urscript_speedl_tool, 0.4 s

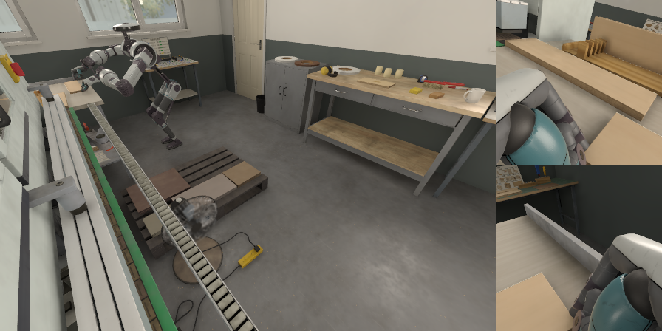R -1907 602 2376, -12 78 -61, -99 -6 11, 0, tips 30 54 100, 25 62 154, 8 53 91. L -1596 605 2024, -71 70 -9, -3 10 99, 0, tips 30 -55 100, 25 -62 154, 9 -55 93. Base. Camera 1518, -1 61 79, 100 2 0

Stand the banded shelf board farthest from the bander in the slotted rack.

speedl(in_tool([0.004, -0.016, 0.005, 0.08, 0.11, 0.07]), a=5) # right
rq_move(255) # right
set_thumb([0.000, 0.000, 0.000]) # right
set_index([0.000, 0.000, 0.000]) # right
set_middle([0.000, 0.000, 0.000]) # right
speedl(in_tool([0.006, 0.017, 0.004, 0.00, 0.00, 0.00]), a=5) # left
rq_move(255) # left
set_thumb([0.000, 0.000, 0.000]) # left
set_index([0.000, -0.005, 0.000]) # left
set_middle([0.000, 0.000, 0.000]) # left
set_base([0.000, 0.000, 0.000])
